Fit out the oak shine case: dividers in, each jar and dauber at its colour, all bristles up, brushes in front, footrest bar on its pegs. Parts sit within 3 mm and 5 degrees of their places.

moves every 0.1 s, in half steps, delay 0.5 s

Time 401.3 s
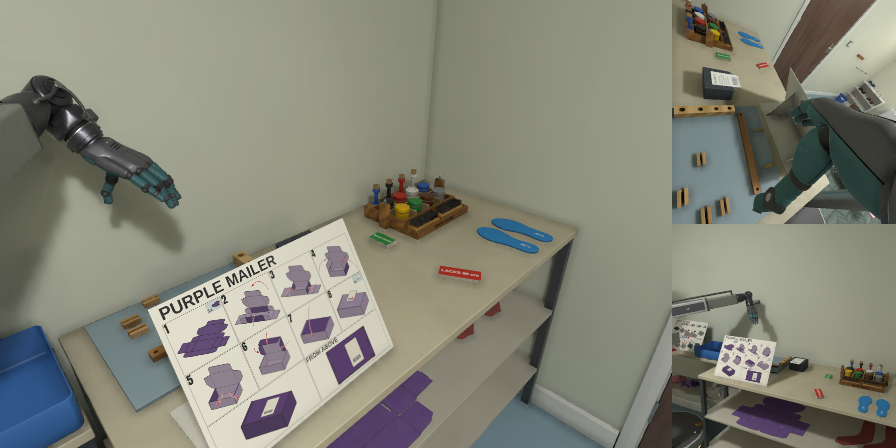C527 R399582448502600508600498494093t515479616i521615613m504616616r488617613l472612591e370539417

Rt501505503r504456466l509443471
Rl507471471
Rt499501500r501497494l503492487
Ri500499500m500499500r501497492l502498493
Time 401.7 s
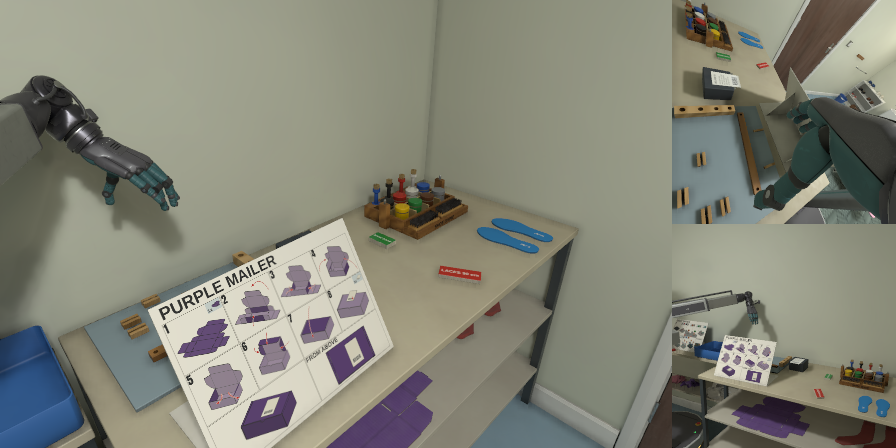C527 R399582448502600508600498494093t515484620i523608617m505611620r486577618l473590602e370539417

R502510501500502500500t499504499i500496501m500495500
R506520500500506500500t499507500i500493502m500492500
R510534502500512500500t500510500i500491503m500490500r500500498
R516550502501518498500t500510500i500493502m500489500
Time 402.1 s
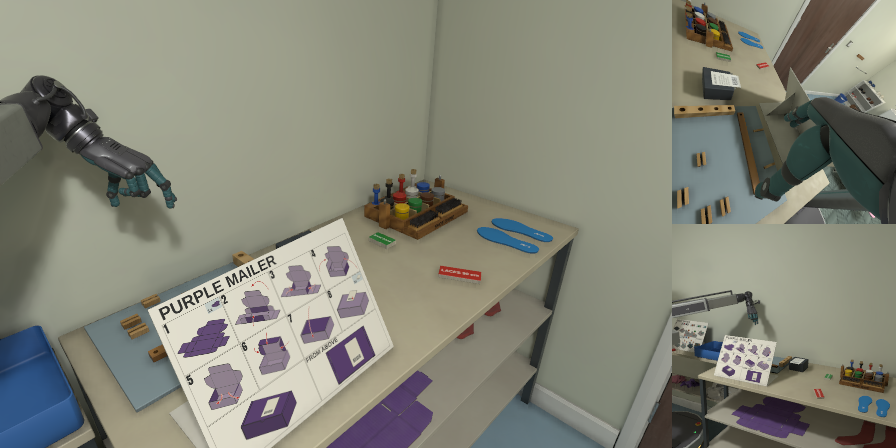C527 R399582448502600508600498494093t516490623i523604619m506605623r490534585l481534575e370539417

R525568502503524499500t500511500i500493502m500489500
R532582502503530499500t500511500i500493501m500489500
R535590504503532499500t500510500i500491501m500489500
R537594505503534499500t500507500i500490500m500489500
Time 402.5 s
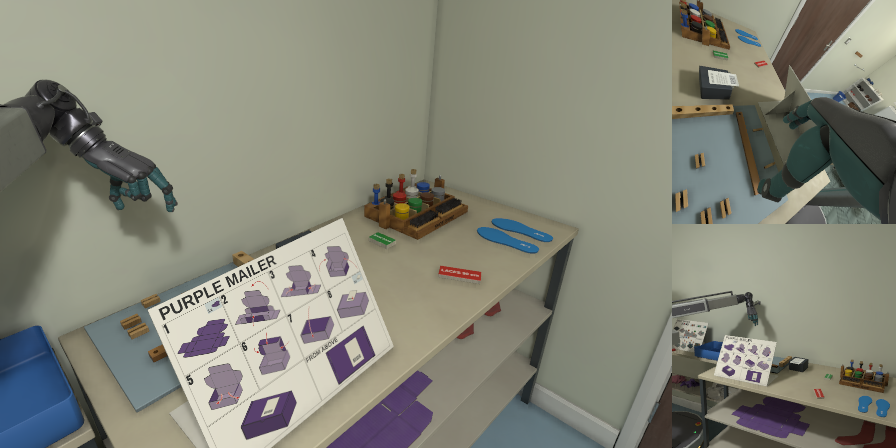C527 R401584448502600508600499491088t515495622i523599620m506599623r491531579l482533570e371540418

R536596502503534499500t500506500i500489500m500495500
R536596502502530501500t500505500i500495500m500495500
R536596502502526501500t500506500i500495500
R536596502503526499500t500497500i500498500m500498500
